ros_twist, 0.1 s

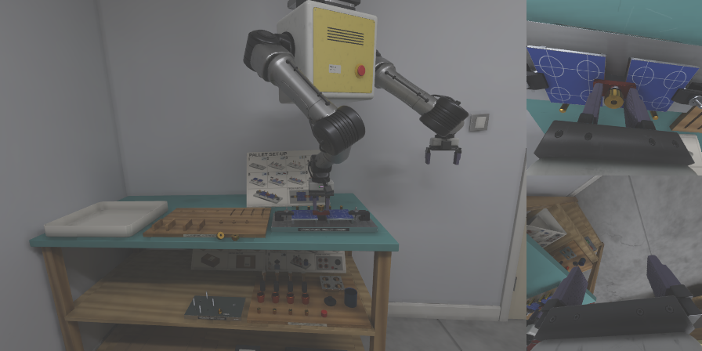R -119 -560 1037, 1 0 -100, -76 -65 -1, 94. L 24 2 900, 0 0 -100, 60 80 -1, 36. Base. Camera -714 638 1228, 87 -45 -20, -47 -88 -4

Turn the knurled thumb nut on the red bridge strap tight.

right_twist: {linear: {x: 0.000, y: 0.000, z: 0.000}, angular: {x: 0.00, y: 0.00, z: 0.00}}
right_gripper: {position: 0.094}
left_twist: {linear: {x: 0.000, y: 0.000, z: 0.000}, angular: {x: 0.00, y: 0.00, z: 0.00}}
left_gripper: {position: 0.000}
cmd_vel: {linear: {x: 0.000, y: 0.000}, angular: {z: 0.00}}
